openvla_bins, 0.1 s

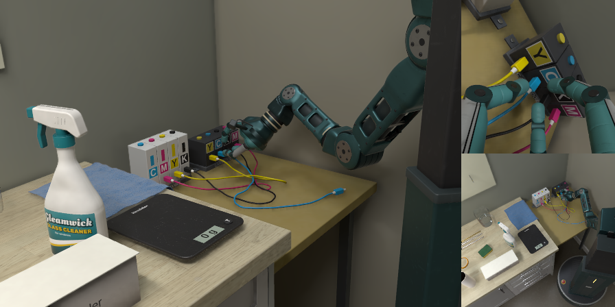R -3 -20 1552, -65 32 69, 32 -71 63, 30, tips 0 -22 152, 20 11 153, -22 12 153. Base. Camera 607, -3 -93 -36

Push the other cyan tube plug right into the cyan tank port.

137 123 116 129 144 134 50 128 128 128 128 128 128 129 128 128 128 128 128
